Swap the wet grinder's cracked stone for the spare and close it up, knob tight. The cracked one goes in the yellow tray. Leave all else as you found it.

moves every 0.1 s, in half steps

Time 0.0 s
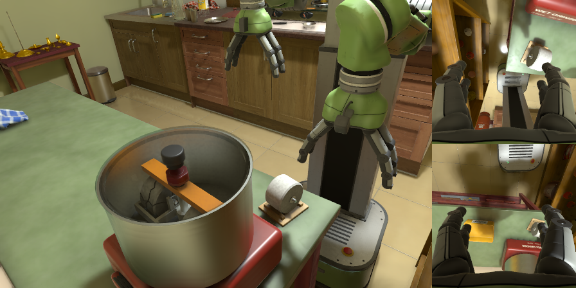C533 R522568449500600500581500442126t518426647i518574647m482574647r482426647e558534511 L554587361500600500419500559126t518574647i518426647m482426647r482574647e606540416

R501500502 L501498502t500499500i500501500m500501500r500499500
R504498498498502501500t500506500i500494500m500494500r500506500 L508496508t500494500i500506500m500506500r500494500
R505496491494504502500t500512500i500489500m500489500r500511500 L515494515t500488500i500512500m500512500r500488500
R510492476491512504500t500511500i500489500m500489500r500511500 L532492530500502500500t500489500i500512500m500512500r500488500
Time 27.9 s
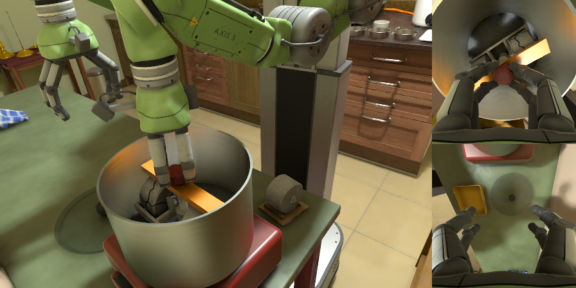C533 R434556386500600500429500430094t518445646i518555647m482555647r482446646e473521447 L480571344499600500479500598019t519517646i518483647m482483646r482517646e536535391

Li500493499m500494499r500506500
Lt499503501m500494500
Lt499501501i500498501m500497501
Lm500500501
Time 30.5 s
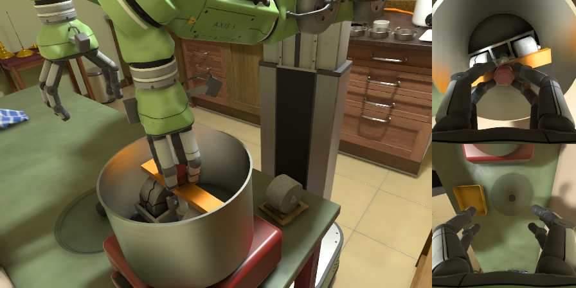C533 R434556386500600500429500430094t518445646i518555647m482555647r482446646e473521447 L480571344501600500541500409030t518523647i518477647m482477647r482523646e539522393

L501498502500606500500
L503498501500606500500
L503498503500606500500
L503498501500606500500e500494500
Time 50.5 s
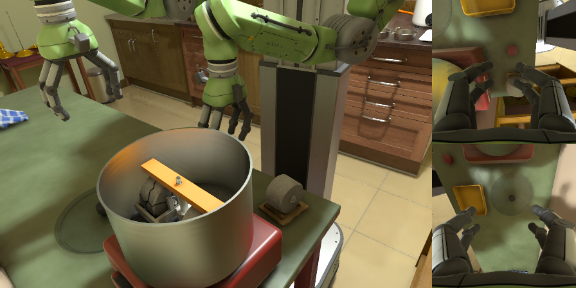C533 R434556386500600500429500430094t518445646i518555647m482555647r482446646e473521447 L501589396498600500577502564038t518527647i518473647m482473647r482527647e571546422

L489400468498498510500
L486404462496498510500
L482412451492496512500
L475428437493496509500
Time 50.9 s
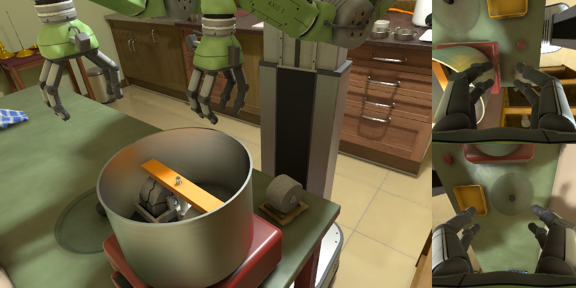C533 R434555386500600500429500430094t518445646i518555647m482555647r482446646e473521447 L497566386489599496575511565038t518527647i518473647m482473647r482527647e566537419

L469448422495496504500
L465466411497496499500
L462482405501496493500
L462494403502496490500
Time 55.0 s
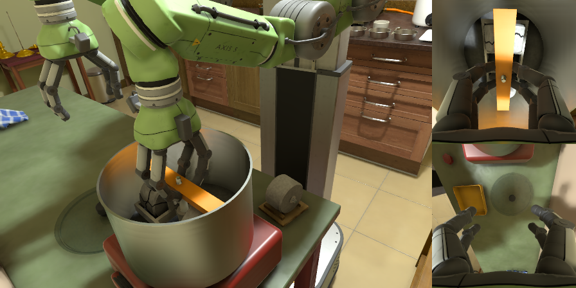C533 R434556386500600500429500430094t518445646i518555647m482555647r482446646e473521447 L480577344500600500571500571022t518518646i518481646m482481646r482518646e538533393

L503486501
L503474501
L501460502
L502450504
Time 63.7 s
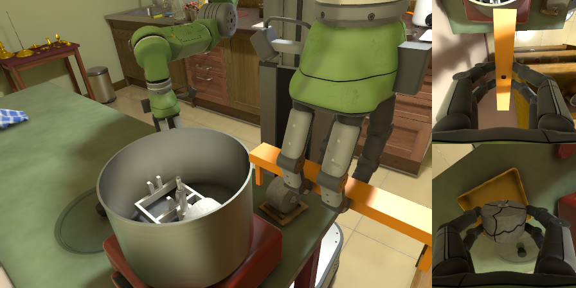C533 R462605422500600500540500409072t518455647i518543646m482543646r482455646e500544489 L527549307500600500571500571022t518518645i518481646m482481646r482518646e555508376

R502500506
hold
R501494502
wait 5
R502496499
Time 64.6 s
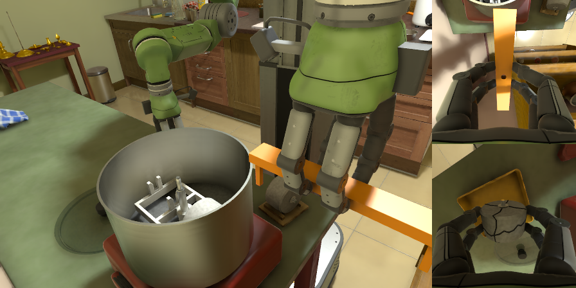C533 R462606423500600500542500409072t518455647i518543646m482543646r482455646e501544490 L527549307500600500571500571022t518518645i518481646m482481646r482518646e555508376

hold
hold
hold
R502506506
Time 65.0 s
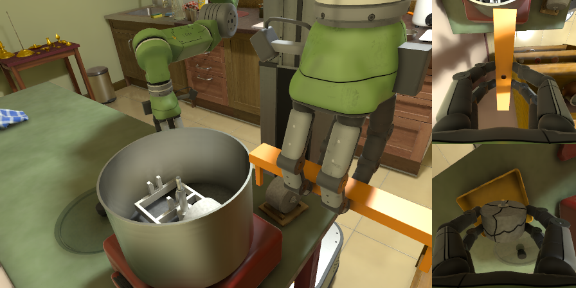C533 R462607422500600500542500409072t518455647i518543646m482543646r482455646e500544489 L527549307500600500571500571022t518518645i518481646m482481646r482518646e555508376

R501518508
R500536506
R502546504
R502542504
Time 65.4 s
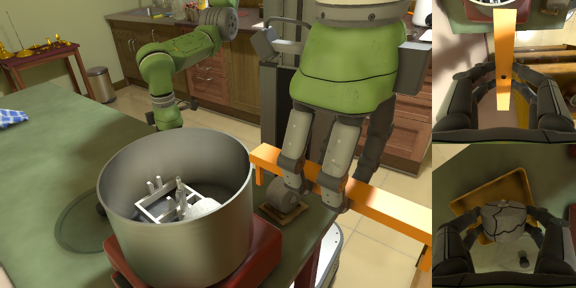C533 R462616423500600501542500409072t518455647i518543646m482543646r482455646e501547490 L527549307500600500571500571022t518518645i518481646m482481646r482518646e555508376

R501528502
R501516502
R502516504t500524496i500462490m500461490r500541489
R501508502t500508500i500486499m500486499r500515499
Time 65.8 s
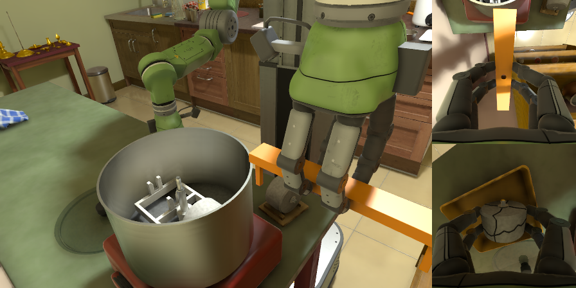C533 R462620423500600500542500409072t518455647i518543646m482543646r482455646e501549490 L527549307500600500571500571022t518518645i518481646m482481646r482518646e555508376

R502504504t500499500i500501500m500501500r500500501
Rt500499500i500501500m500501500r500499500
Rt500499500i500502500m500502500r500499500
Rt500498500i500502500m500502500r500499500
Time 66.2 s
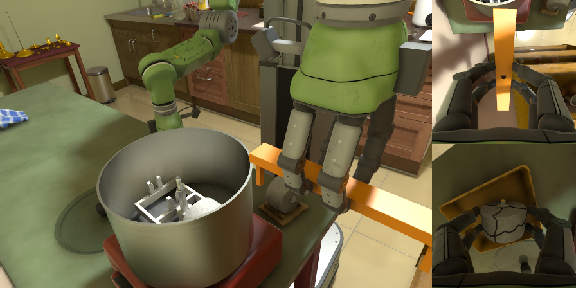C533 R462620423500600500542500409078t518452647i518546646m482546646r482452647e500549489 L527549307500600500571500571022t518518645i518481646m482481646r482518646e555508376

Rt500496500i500505500m500505500r500496500
Rt500497500i500505500m500505500
Rr500498500
R502500504m500501500
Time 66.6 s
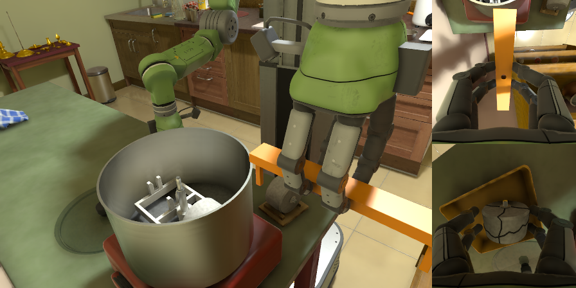C533 R462621423500600500542500409085t518449647i518550646m482551646r482449647e501549490 L527549307500600500571500571022t518518645i518481646m482481646r482518646e555508376

hold
Rm500499500
hold
R503498501
R503486501i500503501
R501470502500498500500t500497500i500506500m500502500r500497500
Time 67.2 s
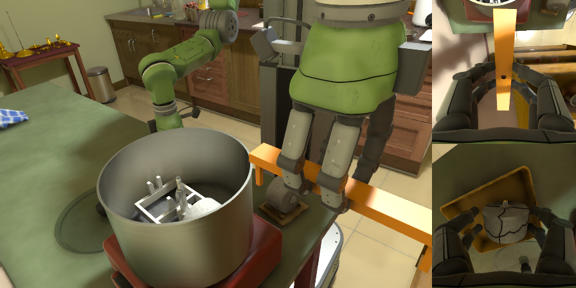C533 R463620423501600500542500409086t518449647i518551647m482551646r482449647e501548490 L527549307500600500571500571022t518518645i518481646m482481646r482518646e555508376

R499452503498488501500t500495500i500506500m500505500r500495500
R503440501500480500500i500503500m500505500r500495500
R507442497500472500500t500497500
R516452491500466500500
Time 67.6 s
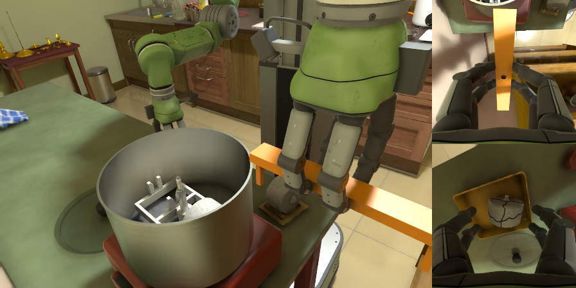C533 R463608423500600500554500416096t518445647i518556647m482555646r482445647e501545490 L527549307500600500571500571022t518518645i518481646m482481646r482518646e555508376

R532468482500464500500
R545480472500462500500
R554486469500462500500
R554488469500464500500e490488487 Le499502498
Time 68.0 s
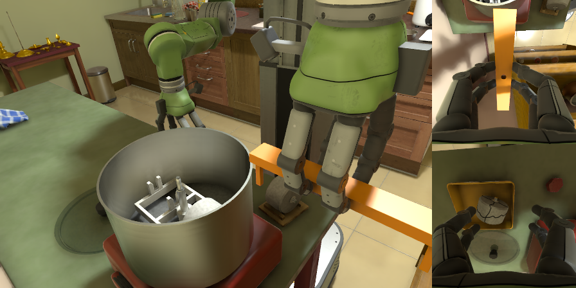C533 R472603417500600500576500434097t518444647i518556647m482556646r482444647e500543490 L527549307500600500571500571022t518518645i518481646m482481646r482518646e555508376

R554488469500464500500
R554488469499464498500
R555490470499464498500
R554492469499464498500
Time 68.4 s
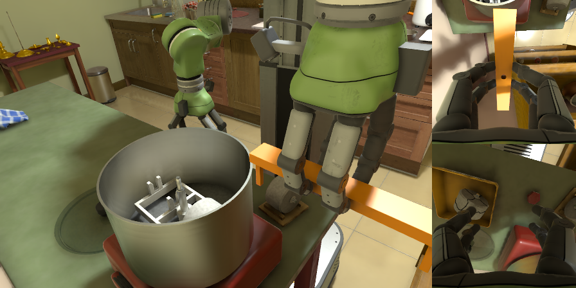C533 R484601410500600500590501457097t518444647i518556647m482556646r482444647e498541486 L527549307500600500571500571022t518518645i518481646m482481646r482518646e555508376

R555492466499464498500
R554496469499464498500
R555498470499464498500
R555500470499464498500
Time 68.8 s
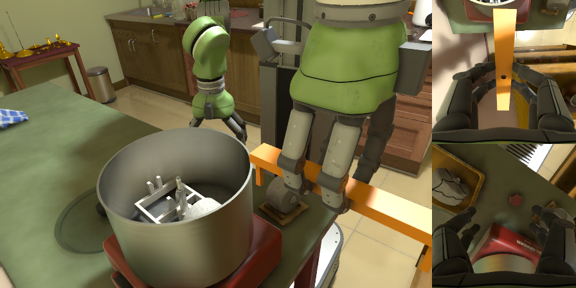C533 R496600403500600500599500484097t518444647i518556647m482556646r482444647e497541480 L527549307500600500571500571022t518518645i518481646m482481646r482518646e555508376

R554502469499464498500
R556502468497464499500
R554502469498464501500
R554502469500464500500
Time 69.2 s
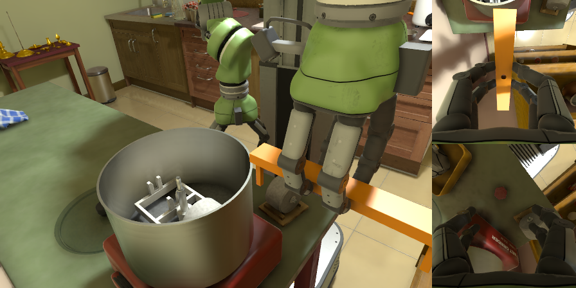C533 R508601395500600500599500511097t518444647i518556647m482556646r482444647e499541472 L527549307500600500571500571022t518518645i518481646m482481646r482518646e555508376

R554502469499464498500
R554504469499464498500
R554502469499464498500
R554502469497464499500
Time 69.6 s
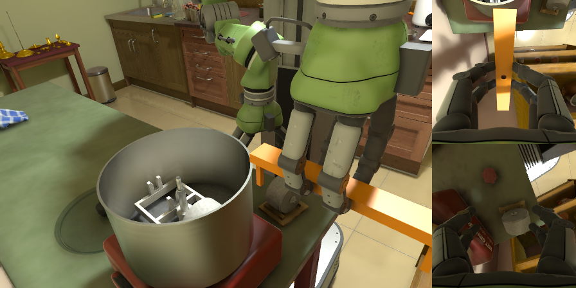C533 R520602388500600501592500538097t518444647i518556647m482556646r482444647e502540463 L527549307500600500571500571022t518518645i518481646m482481646r482518646e555508376

R550502470497464499500
R548502475499468498500
R536500483499478498500
R520498490498486501500
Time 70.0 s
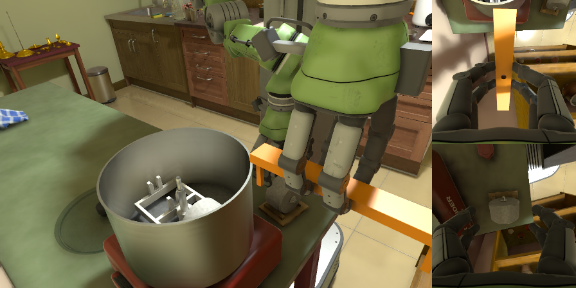C533 R530603382500600500581500558097t518444647i518556647m482556646r482444647e507539456 L527549307500600500571500571022t518518645i518481646m482481646r482518646e555508376

R507498497
R503500501499498498500
hold
R499498503
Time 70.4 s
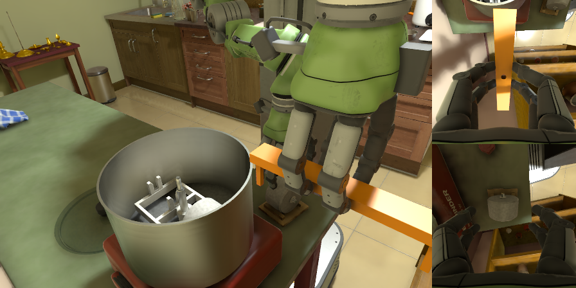C533 R531603381500600500579500561097t518444647i518556647m482556646r482444647e507539455 L527549307500600500571500571022t518518645i518481646m482481646r482518646e555508376

hold
hold
R499508503e501516497
R498522501e501520497
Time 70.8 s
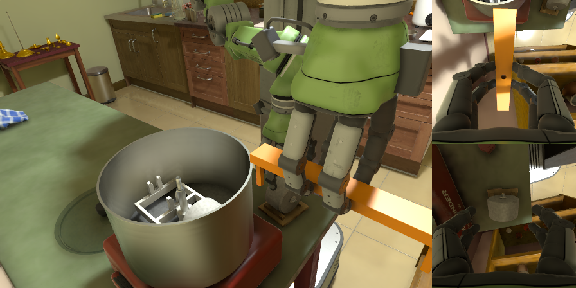C533 R531604381500600500579500561097t518444647i518556647m482556646r482444647e507540455 L527550307500600500571500571022t518518645i518481646m482481646r482518646e555509376

R498542501e500516496
R500554500500502500500
R499556503
R499546503498500501500t500505500i500498500m500497500r500503500
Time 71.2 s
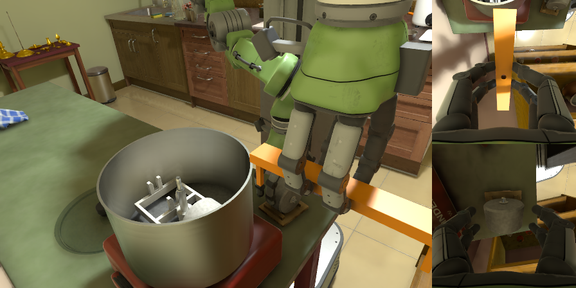C533 R531614380500600501580499560097t518444647i518556647m482556646r482444647e507544454 L527549307500600500571500571022t518518645i518481646m482481646r482518646e555509376

R500534504t500510500i500492500m500491500r500508500
R502522504t500513500i500489500m500487500r500512500
R499510503t500508500i500489500m500487500r500512500
Rt500498500i500490500m500495500r500505500
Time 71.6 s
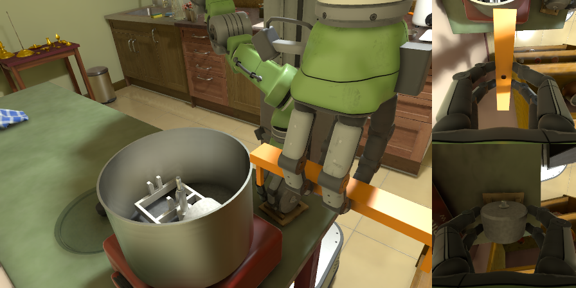C533 R531620380500600500580500560077t518454647i518547647m482546646r482454647e508546453 L527549307500600500571500571022t518518645i518481646m482481646r482518646e555509376

Rt500493500i500499500m500498500r500501500
Rt500508500i500481498m500479498r500521498
Rt500525497i500460491m500459491r500541491
Rt500536492i500448482m500447481r500555481
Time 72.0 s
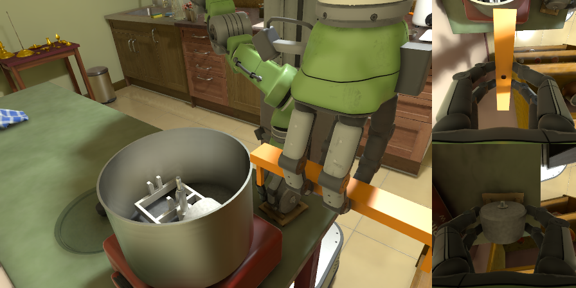C533 R531620381500600500580500560073t518454647i518543647m482543646r482454647e507546454 L527549307500600500571500571022t518518645i518481646m482481646r482518646e555509376

hold
Rt500533493
hold
Ri500449482
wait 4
R499498503
hold
hold
R499484503
R499470503500504500500
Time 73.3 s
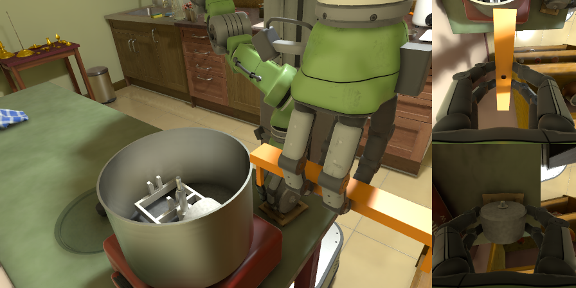C533 R531620381500600500580500560072t518455647i518543647m482543646r482455646e507546454 L527549307500600500571500571022t518518645i518481646m482481646r482518646e555509376

R500454500500516500500
R501442502498528501500
R499440503498536501500 Lt500475488i500538479m500538478r500463480
R497444503500538500500
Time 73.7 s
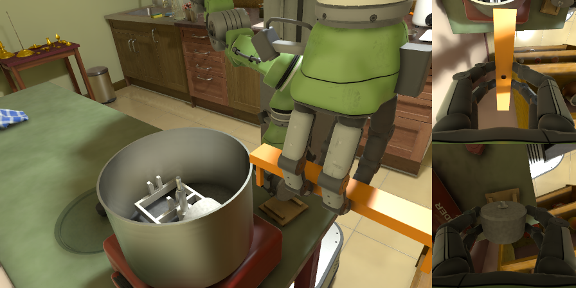C533 R531610381500600500588500548072t518455647i518543647m482543646r482455646e507543455 L527549307500600500571500571022t518518646i518481646m482481646r482518646e555509376

R493446503500538500500
R487444501500536500500
R481440501500538500500
R477438503500538500500
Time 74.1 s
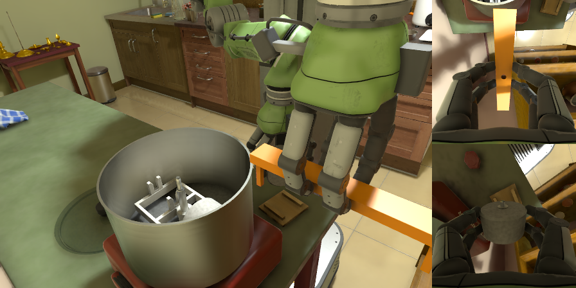C533 R528597381500600500598500518072t518455647i518543647m482543646r482455646e506541455 L527549307500600500571500571021t518518646i518481646m482481646r482518646e555509376

R476440504500538500500
R473442503500538500500
R473444503500538500500
R473444503500536500500
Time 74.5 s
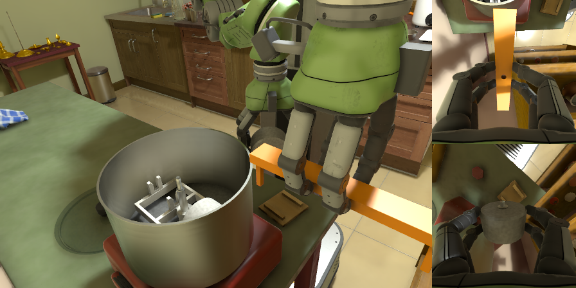C533 R522586381500600499599500489072t518455647i518543647m482543646r482455646e504537456 L527549307500600500571500571021t518518646i518481646m482481646r482518646e555509376

R474444505501538502500
R474444505501538502500
R473444503500536500500
R473444503497536499500
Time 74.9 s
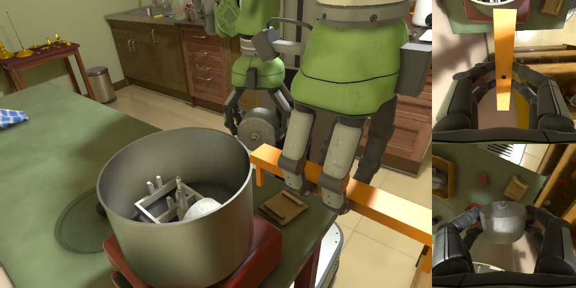C533 R517574381500600500592500462072t518455647i518543647m482543646r482455646e503532455 L527549307500600500571500571021t518518646i518481646m482481646r482518646e555509376

R474446505495538498500
R474446505493538499500
R474448505493536499500
R473450503493536499500
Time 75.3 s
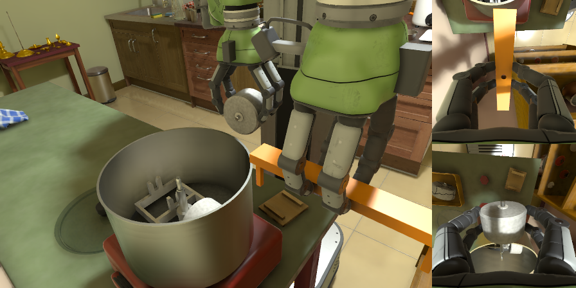C533 R511563381501600495578496438072t518455647i518543647m482543646r482455646e501529456 L527549307500600500571500571021t518518646i518481646m482481646r482518646e555509376

R471454499495538498500
R470458495495536498500
R468464490495536498500
R467468488493536499500
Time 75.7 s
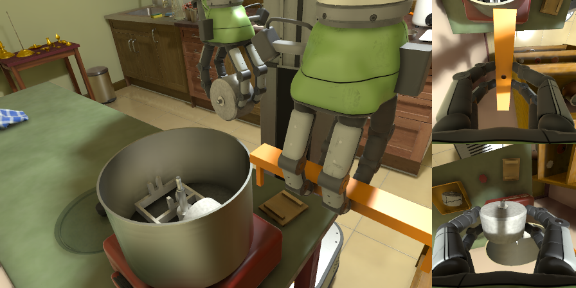C533 R504555379501600490558492419072t518455647i518543647m482543646r482455646e499526455 L527549307500600500571500571021t518518646i518481646m482481646r482518646e555509376

R464472487495536498500
R463474483498536496500
R461480480501538497500
R459484476504536498500
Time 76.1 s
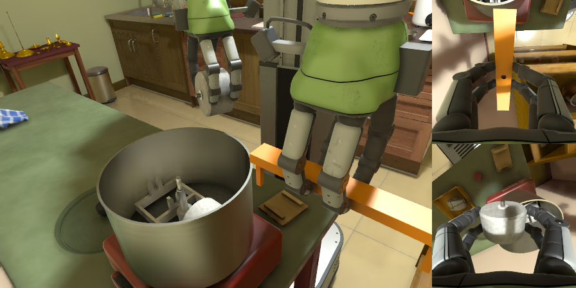C533 R496551375500599489532490406072t518455647i518543647m482543646r482455646e497524450 L527549307500600500571500571021t518518646i518481646m482481646r482518646e555509376

R458488472506536498500
R457490470506536498500
R457494470506536498500e480476458
R456492468506538498500
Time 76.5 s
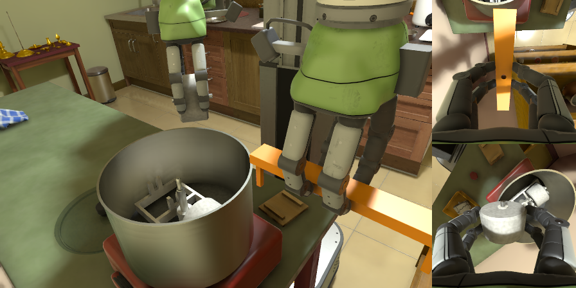C533 R487550368500600494505494400072t518455647i518543647m482543646r482455646e494519442 L527549307500600500571500571021t518518646i518481646m482481646r482518646e555509376

R455492469504538498500
R456494468504536498500
R456496468504536500500
R458498472504536500500
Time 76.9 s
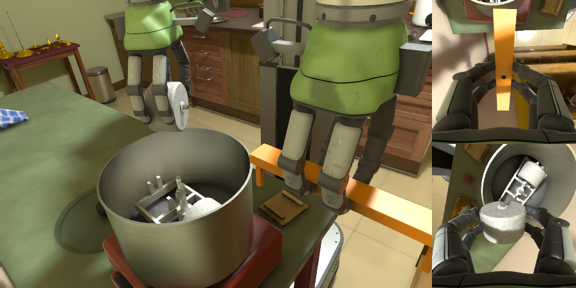C533 R477549360500600499477499403072t518455647i518543647m482543646r482455646e489515432 L527549307500600500571500571021t518518646i518481646m482481646r482518646e556509376

R464504476502536499500
R471512482500538500500
R480526489498538501500
R490536496498536501500
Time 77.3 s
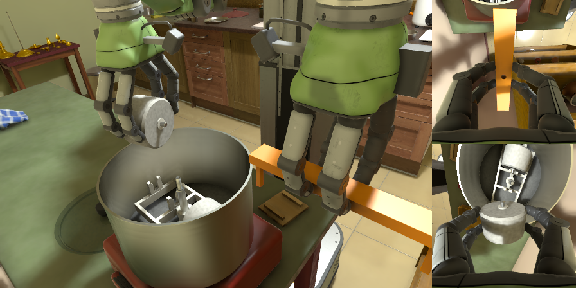C533 R470553355500600501451501413072t518455647i518543647m482543646r482455646e485518425 L527549307500600500571500571021t518518646i518481646m482481646r482518646e556509376

R496544502498536501500
R500550504498536501500
R502560506498526501500
R500564504498514501500
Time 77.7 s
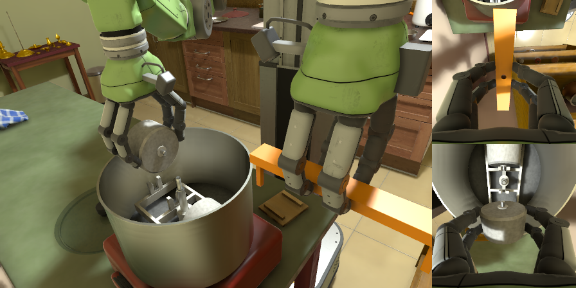C533 R470564354500600501432501427072t518455647i518543647m482543646r482455646e485530425 L527549307500600500571500571021t518518646i518481646m482481646r482518646e556509376

R500552504
R500534504
R502514504
hold
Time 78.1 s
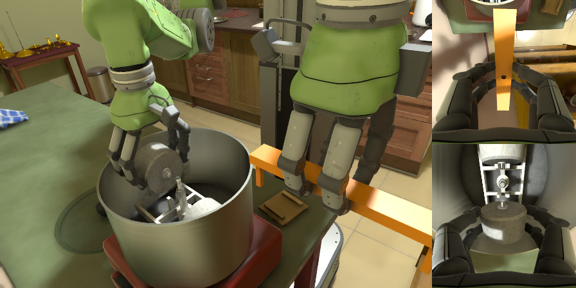C533 R470575354500600501429500429072t518455647i518543647m482543646r482455646e485536426 L527549307500600500571500571021t518518646i518481646m482481646r482518646e556509376

hold
R500494504
hold
hold
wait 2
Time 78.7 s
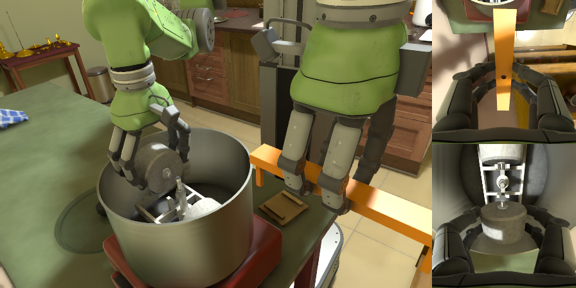C533 R470575354500600500429500429072t518455647i518543647m482543646r482455646e485536426 L527549307500600500571500571021t518518646i518481646m482481646r482518646e556509376

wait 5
R500494506
hold
hold
hold
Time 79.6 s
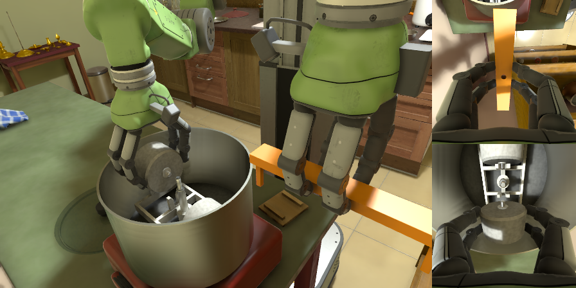C533 R470575354500600500429500429072t518455647i518543647m482543646r482455646e485536427 L527549307500600500571500571021t518518646i518481646m482481646r482518646e556509376

R500502504
R500512504500502500500
R502522504
R502530504
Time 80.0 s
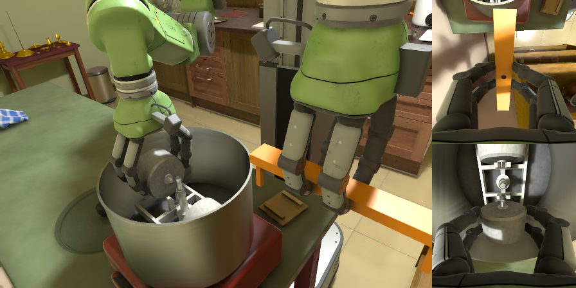C533 R470579354500600500429500430072t518455647i518543647m482543646r482455646e485538427 L527549307500600500571500571021t518518646i518481646m482481646r482518646e556509376

R500524504
R500514504
R500504504
hold
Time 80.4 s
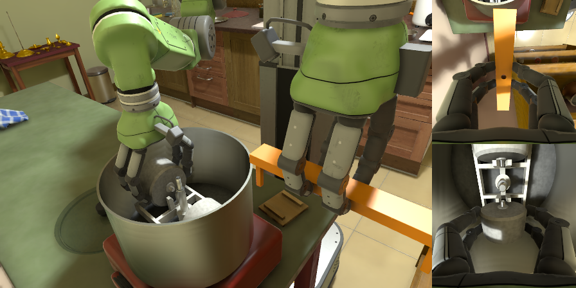C533 R470583355500600500429500430072t518455647i518543647m482543646r482455646e486541428 L527549307500600500571500571021t518518646i518481646m482481646r482518646e556509376

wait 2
R502496504
R502500504
R500504504
R500506504
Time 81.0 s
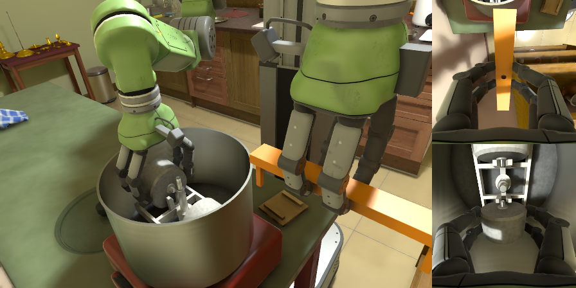C533 R470584355500600500429500430072t518455647i518543647m482543646r482455646e486541428 L527549307500600500571500571021t518518646i518481646m482481646r482518646e556509376

R500506504
R500504504
R499504503
R501506502
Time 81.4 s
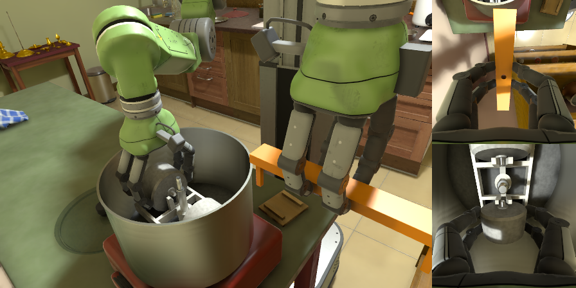C533 R470586355500600500429500430072t518455647i518543647m482543646r482455646e486542428 L527549307500600500571500571021t518518646i518481646m482481646r482518646e556509376

R502506504
R500504504
R500504504
R500504504
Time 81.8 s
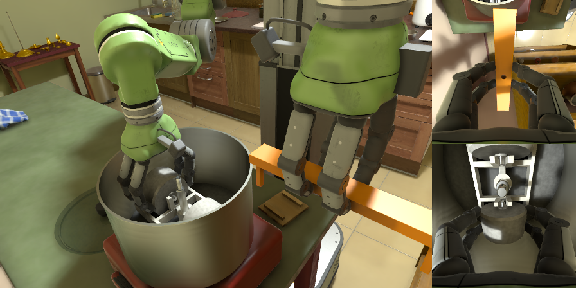C533 R470589355500600500429500430072t518455647i518543647m482543646r482455646e486543429 L527549307500600500571500571021t518518646i518481646m482481646r482518646e556509376

R500504504
R500504504
R502502504
hold
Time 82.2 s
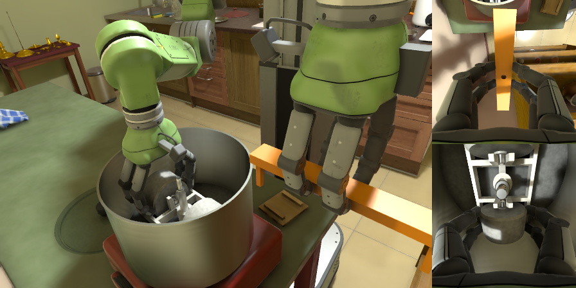C533 R470591355500600500429500430072t518455647i518543647m482543646r482455646e486543429 L527549307500600500571500571021t518518646i518481646m482481646r482518646e556509376

hold
R500500504t500525496i500460489m500459489r500542489
R500498504t500509500i500486499m500485499r500515499
Rt500499500i500501500m500501500r500500501
